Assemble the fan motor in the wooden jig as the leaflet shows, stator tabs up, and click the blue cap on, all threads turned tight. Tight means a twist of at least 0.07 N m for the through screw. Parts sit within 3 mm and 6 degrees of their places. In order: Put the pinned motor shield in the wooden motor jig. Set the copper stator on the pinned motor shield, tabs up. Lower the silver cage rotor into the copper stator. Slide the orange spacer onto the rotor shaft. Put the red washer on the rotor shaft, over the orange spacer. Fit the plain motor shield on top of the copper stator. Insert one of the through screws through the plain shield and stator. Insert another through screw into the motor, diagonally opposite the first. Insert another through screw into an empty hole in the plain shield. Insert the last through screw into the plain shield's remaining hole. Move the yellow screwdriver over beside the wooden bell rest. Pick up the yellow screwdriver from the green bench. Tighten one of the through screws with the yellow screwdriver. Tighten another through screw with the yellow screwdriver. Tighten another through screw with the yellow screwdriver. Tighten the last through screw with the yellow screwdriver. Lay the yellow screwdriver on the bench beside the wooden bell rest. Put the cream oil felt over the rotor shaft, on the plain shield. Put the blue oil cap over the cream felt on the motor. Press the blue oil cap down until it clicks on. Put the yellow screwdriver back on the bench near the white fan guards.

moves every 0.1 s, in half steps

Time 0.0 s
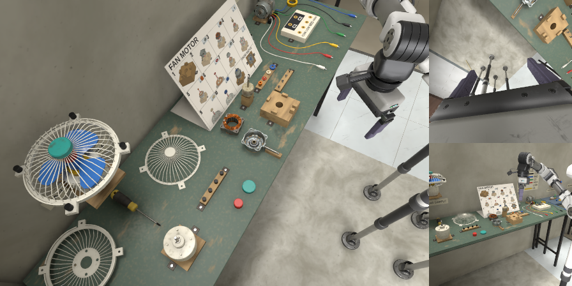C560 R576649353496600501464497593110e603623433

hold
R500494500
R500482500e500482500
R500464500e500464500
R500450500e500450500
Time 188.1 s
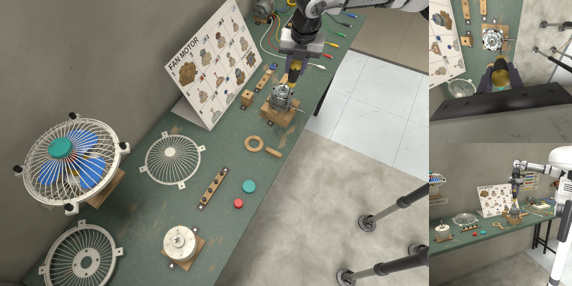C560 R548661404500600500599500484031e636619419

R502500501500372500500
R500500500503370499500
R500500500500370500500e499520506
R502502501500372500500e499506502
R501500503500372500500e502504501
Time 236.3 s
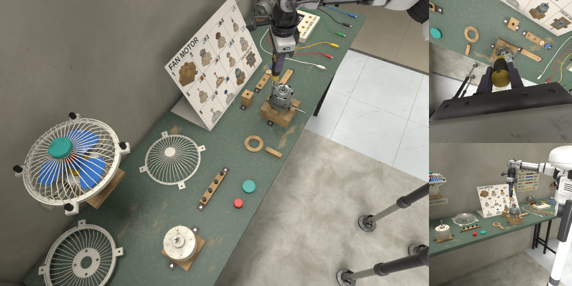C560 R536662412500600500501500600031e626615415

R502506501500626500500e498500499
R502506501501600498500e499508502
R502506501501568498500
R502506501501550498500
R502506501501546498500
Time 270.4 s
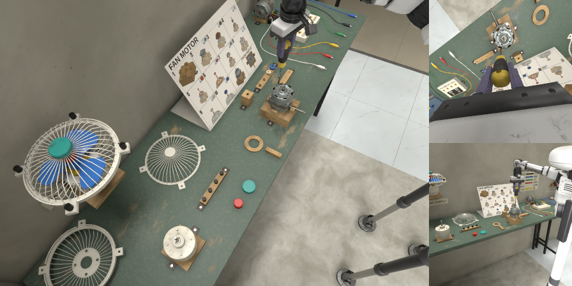C560 R543662425500600500419500442031e631623419

R502506501502632501500
R502506501502632501500e509472492
R501506503500632500500
R499506502500632500500
R500506500502632501500
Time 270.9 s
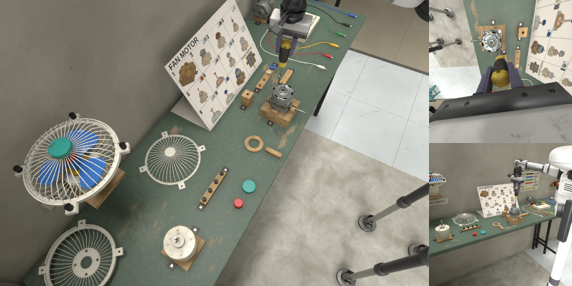C560 R544662425500600499412500548031e633617417

R500506500502630501500e504494498
R502506501502632501500
R501506503500626500500e500510504
R501506503502600501500
R499506502500568500500
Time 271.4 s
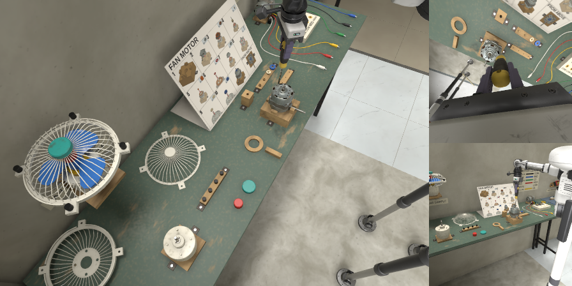C560 R544662425500600500490500599031e633616417

R502506501500550500500
R500506500503546499500
R500506500503544499500
R499506502501550498500e499506502
R501506503500578500500e501518507
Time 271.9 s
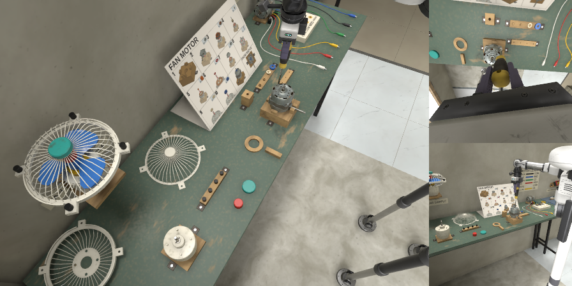C560 R544662425500600500530500595031e633614416

R501506503500608500500
R501506503500626500500e500512504
R500506500500632500500
R500506500500632500500e499504502
R500506500500632500500e497502501
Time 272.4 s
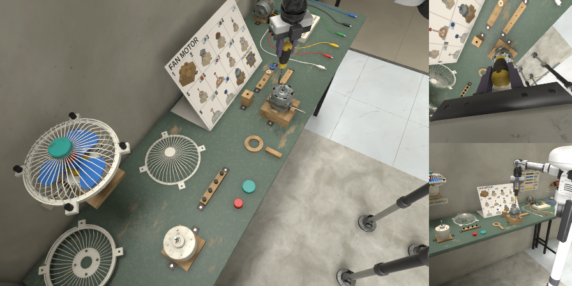C560 R544662425499600500598501520031e633615417

R499506502500632500500
R499504502500632500500e497504501
R501500503500632500500
R502496501500616500500e499494497
R502496501500532500500
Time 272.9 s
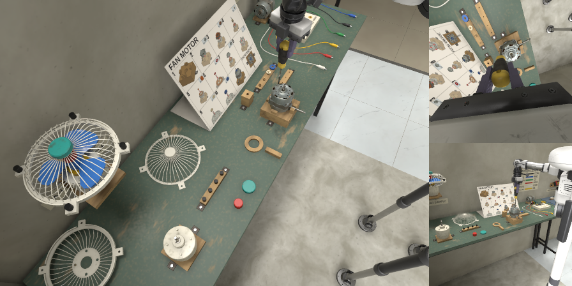C560 R543662425500600500567500425031e633614416

R501496498501438498500
R500498500499384497500
R500500500499372497500
R500500500500372500500
R500500500500372500500e502514505
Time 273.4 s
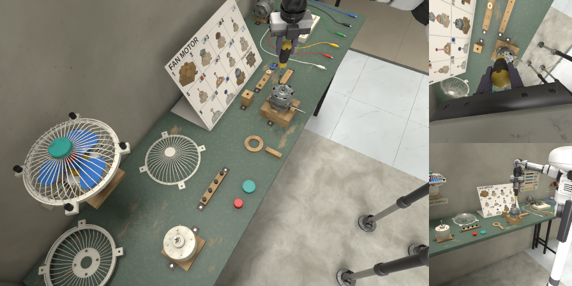C560 R544661425500600500599500514031e632619418

R500500500500372500500
R500498500500370500500
R500500500500370500500
R500500500501372498500
R500500500501372498500
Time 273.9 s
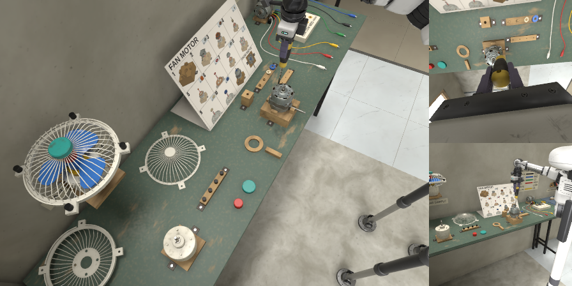C560 R544661425500600501531499595031e632623420

R500500500500370500500e499506502
R500500500498370499500e503498499
R501500503498372499500
R499500502500372500500
R500500500500370500500e501492498
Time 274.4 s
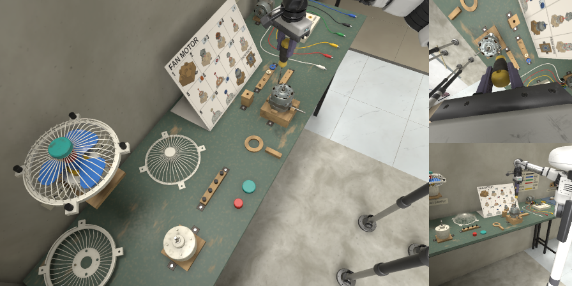C560 R544661426499600500429500570031e631626420

R500500500501370498500
R500498500501372498500
R498500499500372500500e500500500
R498500499498370499500e501494498
R500500500501370498500
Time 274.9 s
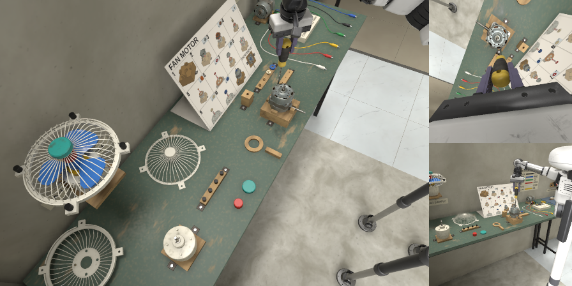C560 R544661425500600500406500467031e632624420

R500500500501370498500
R500504500500372500500
R500508500498380499500
R500506500500420500500
R498506499500466500500
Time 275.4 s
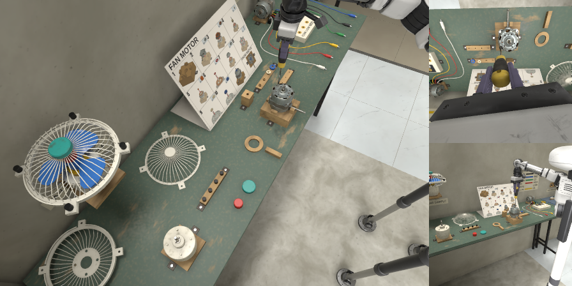C560 R544662425500600500468500405031e630628421

R500506500500494500500
hold
hold
R499506502500550500500
R499506502500600500500
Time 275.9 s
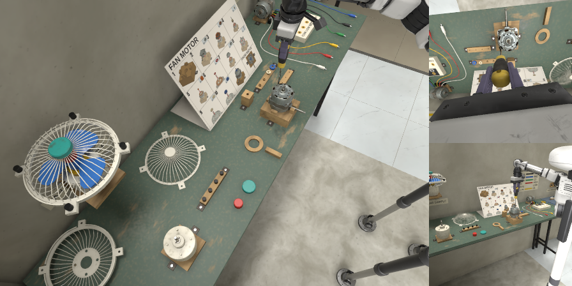C560 R544662425500600500451500413031e630628421

R499504502500628500500
R502504501499630502500
R502504501501632503500
R500504500502632501500
R499506502500630500500
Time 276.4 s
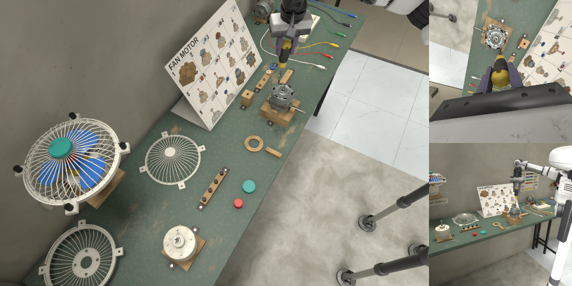C560 R544662425500600500400500506031e632624420

R499506502500630500500
R502506501502630501500e509472492
R500506500502630501500
R500506500502630501500
R499506502500630500500
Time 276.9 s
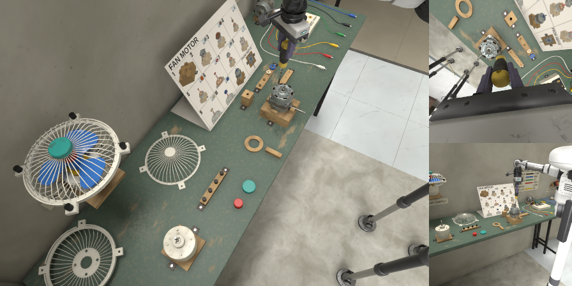C560 R544662425500600500460500592031e633617418

R500506500500630500500e502492497
R502506501500626500500
R502506501500598500500
R501506503500568500500
R500506500501548498500e499502502
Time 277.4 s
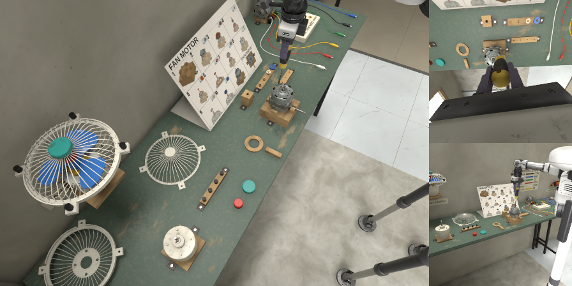C560 R544662425499600500541501591031e634614416

R500506500501544498500e498518508
R500506500501544498500
R501506503500550500500
R501506503500578500500
R501506503500608500500e499506502
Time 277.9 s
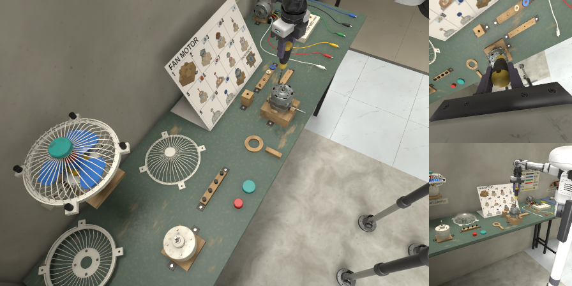C560 R544662425499600500580501560031e633614417

R500506500500626500500
R500506500500630500500e497502501
R500506500500630500500e499504502
R501504503500630500500
R499500502500630500500e496508502
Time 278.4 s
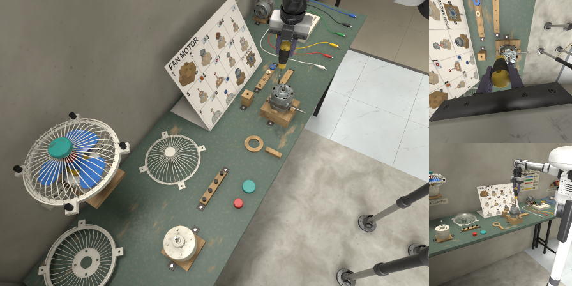C560 R543662425500600500589501455031e633615417

R501496503500614500500
R500496500500530500500
R502496501500440500500
R501498498501384498500
R500498500501372498500
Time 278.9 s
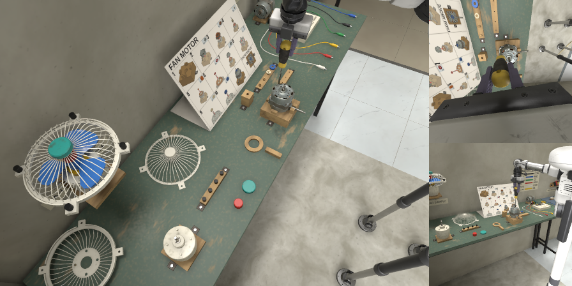C560 R544662425500600500596500472031e633617418

R500500500499370497500
R500500500498370499500
R500500500498372499500
R500500500500372500500
R500500500500372500500
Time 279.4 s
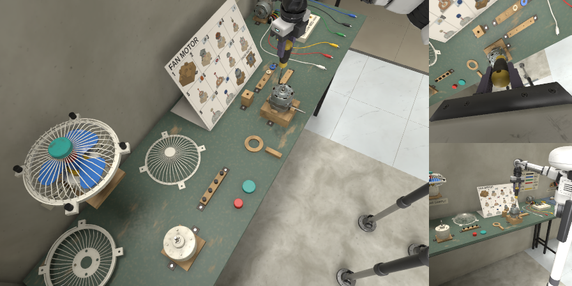C560 R544662425500600500568500573031e632623419

R500500500500370500500
R500500500500370500500e499506502
R500500500500370500500e501492498
R500498500501372498500
R500498500501372498500
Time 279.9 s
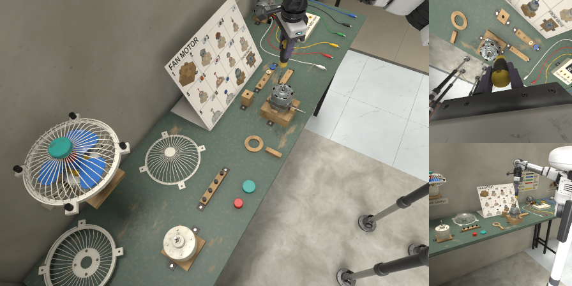C560 R544661425500600500464500593031e632624420

R500500500500372500500e500496500
R499500502498370499500
R501498503498370499500
R500500500501370498500e498498499
R500502500501372498500e502488497
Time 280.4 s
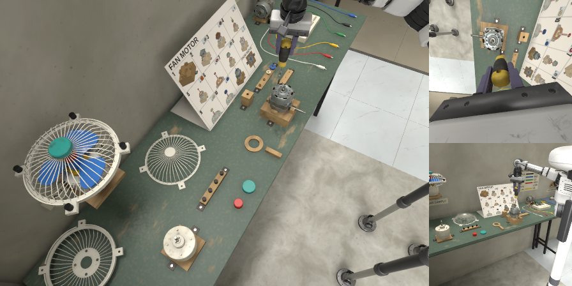C560 R544662426500600500400500509031e631625420

R500500500500372500500
R498498499500372500500
R498500499500370500500e501494498
R500504500501370498500
R500508500501378498500
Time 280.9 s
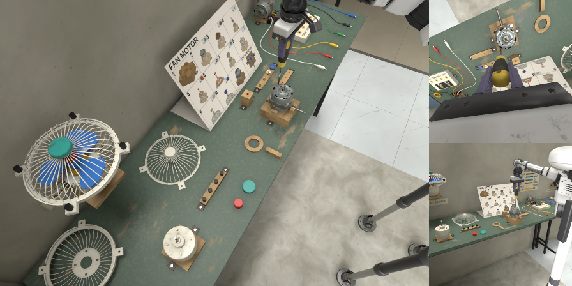C560 R544662425500600500448500415031e631624420

R500508500498420499500
R499506502500466500500
hold
R500506500
hold
R500506500500528500500
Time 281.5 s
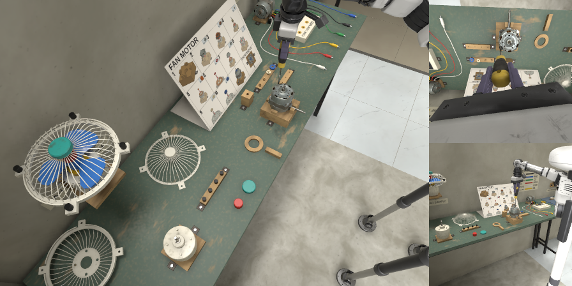C560 R544662425500600500471500404031e631626420

R499506502500576500500
R499508502500614500500e506478494
R501508503500630500500
R502506501500632500500
R502506501500632500500
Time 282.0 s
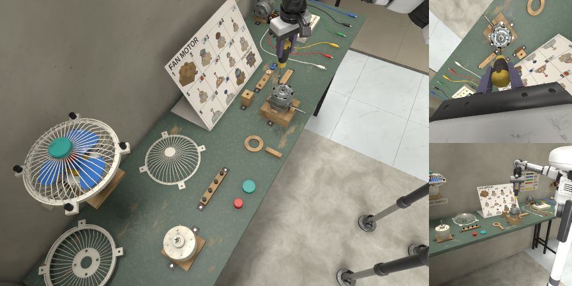C560 R544662425500600500408500461031e632622419

R500506500500632500500
R500506500500632500500
R500506500500632500500
R500506500500632500500
R500506500502632501500e505494498
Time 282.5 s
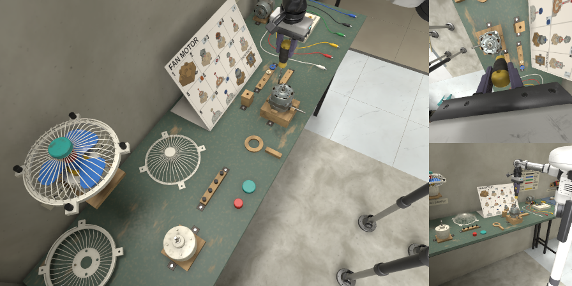C560 R544662425500600500424500565031e633616417

R500506500502632501500
R502506501500614500500e503498499
R501506503500582500500e501508503
R501506503500556500500
R501506503500546500500
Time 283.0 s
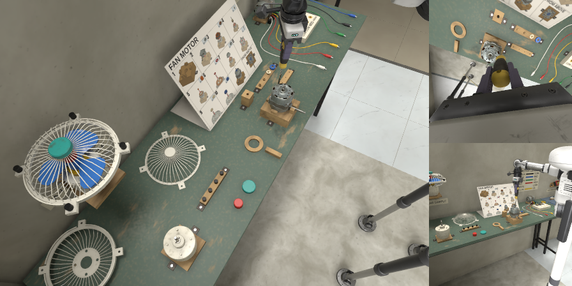C560 R544662425500600500497500600031e633616417

R502506501500546500500
R500506500501546498500
R500506500501562498500e500500500
R499506502500594500500e497512505
R501506503500620500500
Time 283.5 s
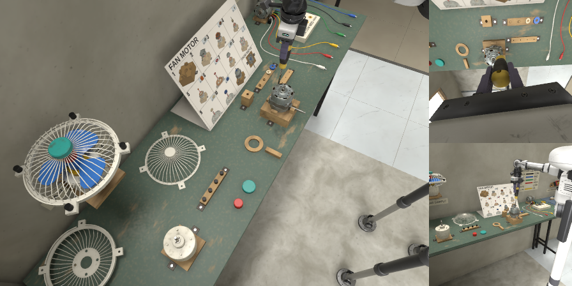C560 R544662425500600500546500589031e633615417

R501506503500630500500e501508503
R500506500500614500500
R500506500500582500500e499504502
R500506500500558500500
R502506501501548498500
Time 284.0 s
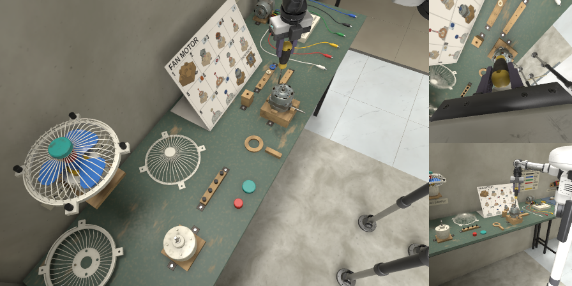C560 R544662425500600500597500526031e633615417

R501506503500546500500
R501506503500544500500e499514506
R499506502500562500500
R499506502500594500500e497502501
R500502500500620500500e497502501
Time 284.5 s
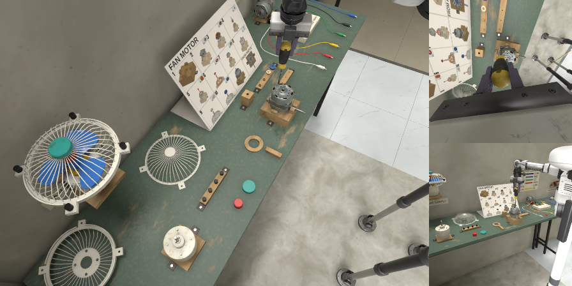C560 R543662425500600500597500475031e633615417

R500498500500630500500e497502501
R499496502500578500500
R502496501500482500500
R502496501500404500500
R500498500500376500500
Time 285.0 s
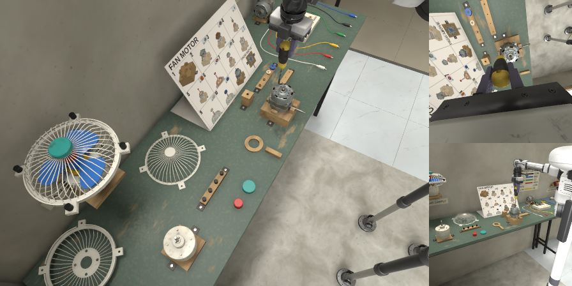C560 R544662425500600500587500451031e633617417

R500500500501372498500
R501500498501372498500e497516505
R500500500501370498500
R500498500498370499500
R500500500498372499500
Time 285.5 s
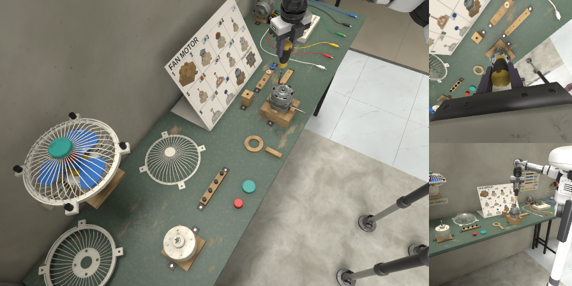C560 R544662425500600500583500556031e632622419

R500500500500372500500
R500500500500370500500
R500500500500370500500e499504502
R500500500501372498500e501494498
R501498503501372498500
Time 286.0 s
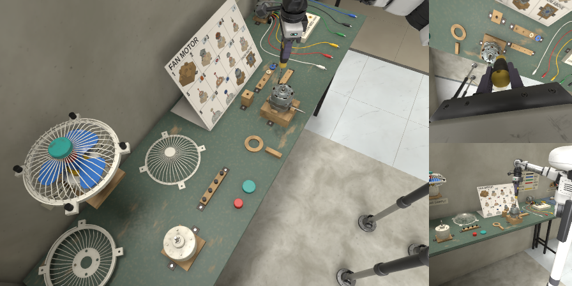C560 R544662425500600500487500599031e632624420

R499498502500370500500e495506502
R499500502498370499500e501494498
R500500500500372500500
R500500500501372498500
R500500500501370498500e497502501
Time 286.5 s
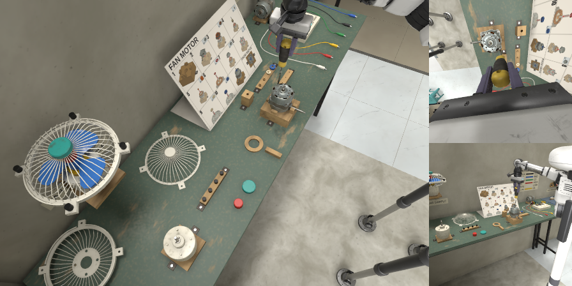C560 R544662426500600500405500532031e631625420

R500500500499370497500e499490497
R500500500498372499500
R498500499500372500500
R498502499500370500500e501496498
R500506500501370498500
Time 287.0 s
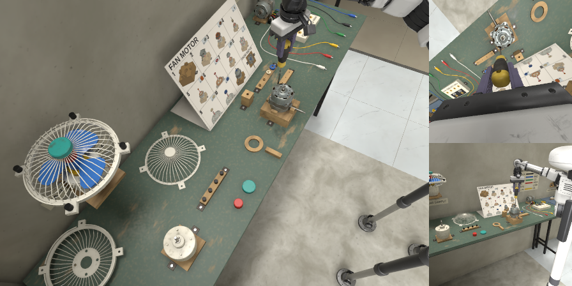C560 R543662425500600500429500429031e631625420

R500506500500398500500
R500506500500446500500
hold
R500506500500498500500
hold
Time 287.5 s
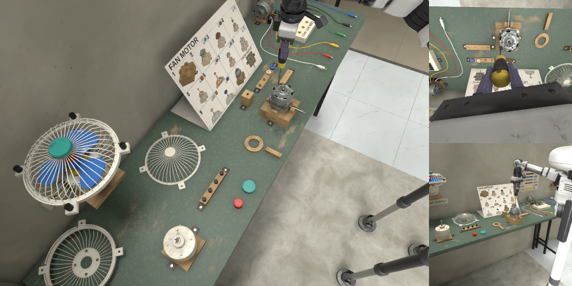C560 R544662425500600500469500405031e631626420

hold
R499506502500550500500
R499506502500600500500e505482496
R500506500500628500500
R502506501502630501500
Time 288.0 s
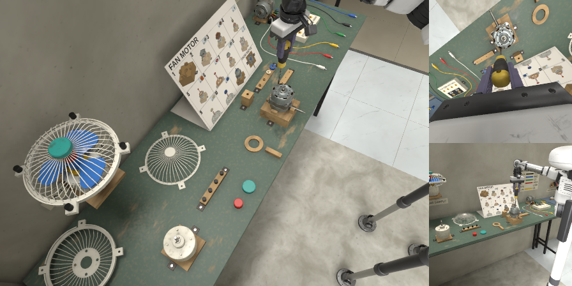C560 R544662425500600500418500443031e632623420

R502506501502630501500
R501506503500630500500
R499506502500630500500
R500506500500630500500e506470490
R500506500502630501500
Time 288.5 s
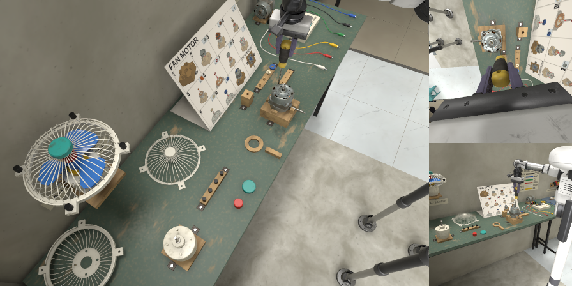C560 R544662425500600500412500548031e633617418

R500506500502630501500e504492498
R500506500500630500500
R500506500500630500500e502506501
R502506501502630501500e502504501
R502506501502630501500
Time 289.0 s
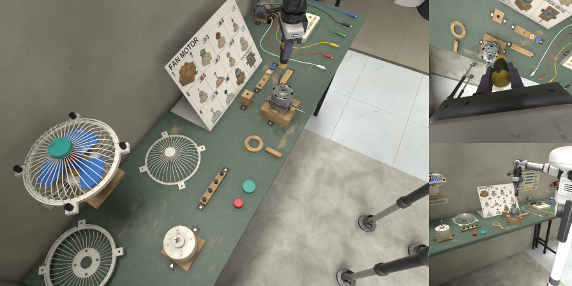C560 R544662425500600500504500600031e633616417

R501506503500630500500e499502502
R499506502500630500500
R499506502500630500500e498510503
R500500500500500500500e500500500
hold
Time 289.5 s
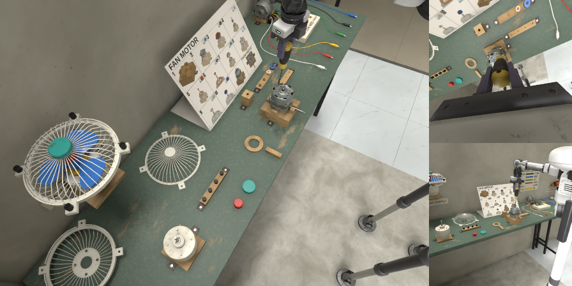C560 R544662425500600500561500579031e633616417

hold
hold
hold
R500500500500504500500
R500504500500520500500
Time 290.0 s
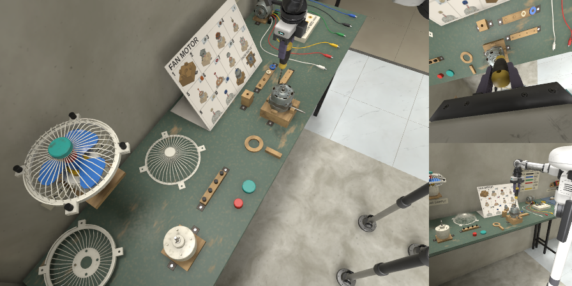C560 R544662425500600500558500582031e633615417

R500506500500540500500
R500506500500560500500e500512504
R499506502500568500500
R499506502500548500500
R500506500500522500500
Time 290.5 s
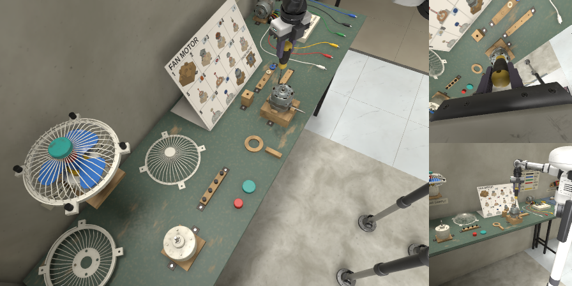C560 R544662425499600500586500551031e633615417

R500506500500506500500
hold
hold
R499504502500494500500
R499500502500486500500
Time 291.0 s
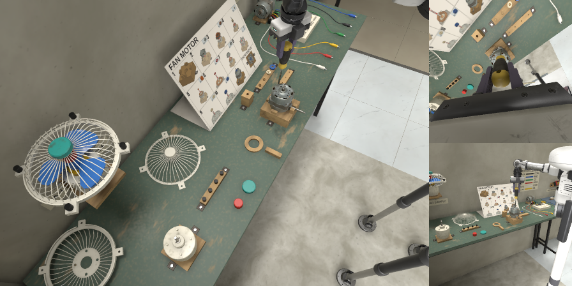C560 R544662425499600500585500553031e633615417

R500492500500488500500
R500484500500488500500
R500476500500466500500
R499476502500436500500
R499476502500414500500
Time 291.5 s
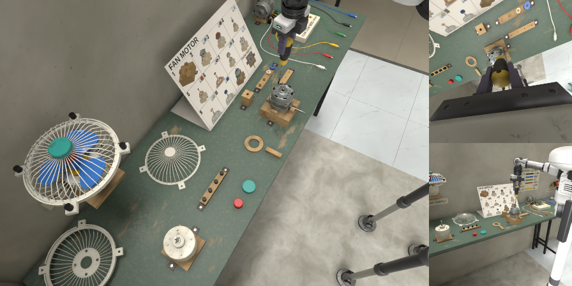C560 R544658425500600500563500577031e633615417

R501476503501406498500
R507478499500400500500
R515482494500394500500
R525488489500390500500
R530490483501388498500
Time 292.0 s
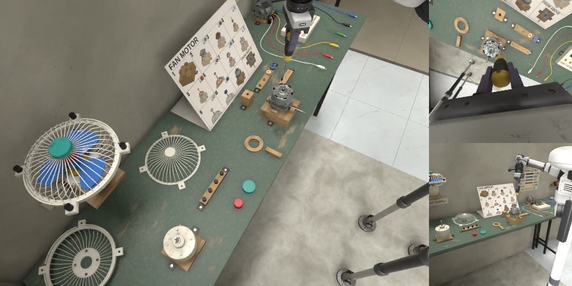C560 R547654424499600500479500598031e634618418

R535492483501386498500
R533492482501382498500e528510507
R529500484498382499500e528504504
R525506484498384499500e522510506
R521510487499384497500e524502502
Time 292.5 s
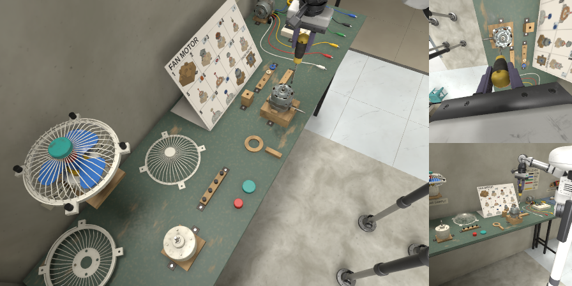C560 R554654420500600500406500535031e641621420

R521508487501386498500e522500501
R518510489501388498500e520504502
R512512491498392499500e515504502
R503516495498396499500e505508503
R499516497500400500500e502512504
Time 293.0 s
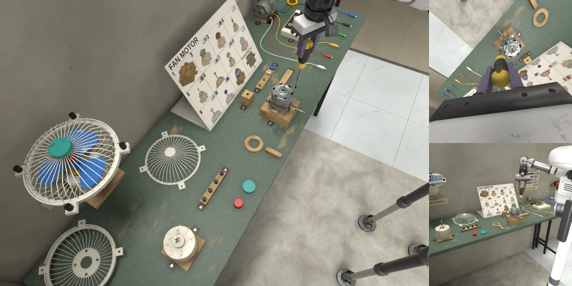C560 R557657418500600500417500445031e645622420

R497518498500406500500e502502501
R498516499501416498500
R498510499501446498500
hold
R500500500500496500500
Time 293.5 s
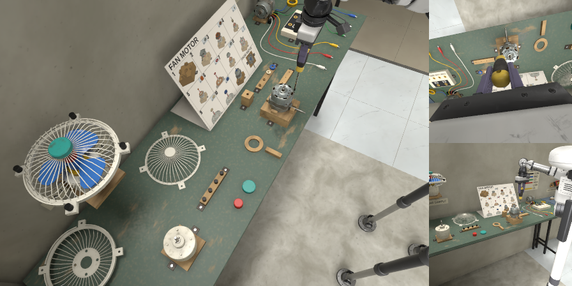C560 R557660418500600500452500412031e644623421

hold
hold
R498500499
R496502500
R496506500
R498508499
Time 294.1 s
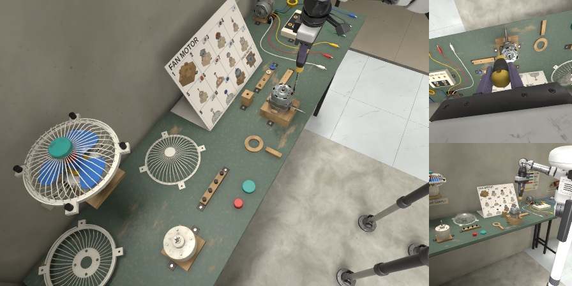C560 R556660417500600500452500412031e644624421

R500510500
R500510500500508500500
R500508500499546502500
R500504500501590503500e509474492
R500504500501616503500
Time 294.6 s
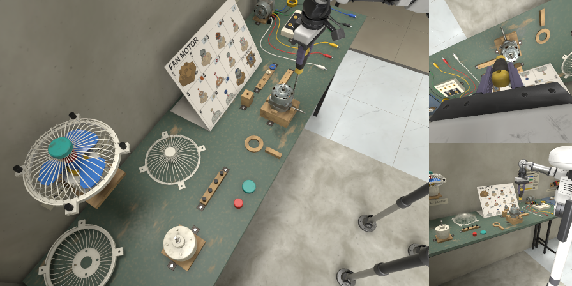C560 R557662417500600500429500430031e645622421

R500504500502622501500
R499504502500622500500
R499504502502622501500
R501504503502622501500e503488495
R502504501502622501500
